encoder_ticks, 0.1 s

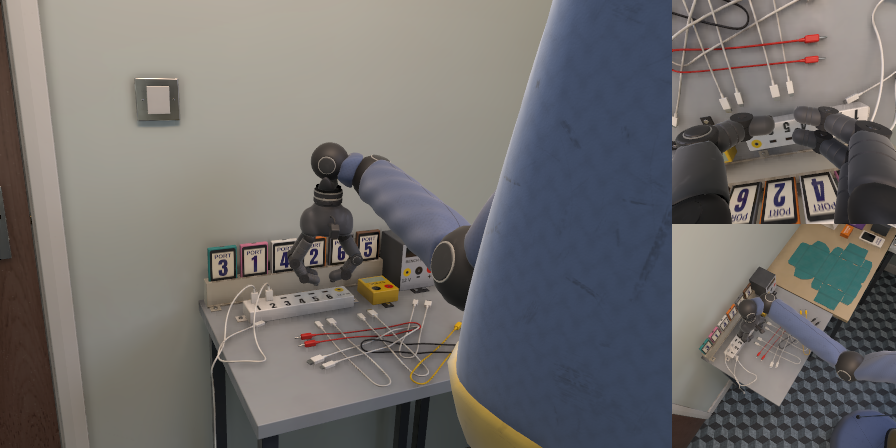R joints 34 3 31 67 -66 -105 -19, 870 -437 97, 3 0 -100, 57 82 1, 21, tips 0 -23 158, 15 21 160, -15 21 160. Torso joints 935. Base. Camera 48 349 602, 67 -67 -31, -70 -72 4
2438,2084,2399,2807,1302,850,1837,21,0,-23,158,15,21,160,-15,21,160,935,0,0,2048

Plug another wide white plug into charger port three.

2448,2103,2401,2758,1253,864,1754,22,0,-22,158,15,21,160,-15,21,160,935,0,0,2048
